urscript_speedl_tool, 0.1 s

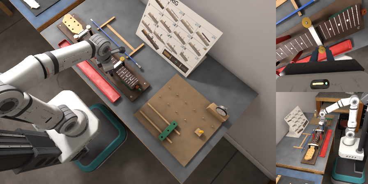R -165 801 385, 0 100 0, 39 0 -92, 24. Camera 891, -2 95 31, 100 2 0

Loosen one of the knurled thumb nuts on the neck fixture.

speedl(in_tool([0.001, -0.002, -0.008, 0.00, 0.00, -2.24]), a=5)
rq_move(254)
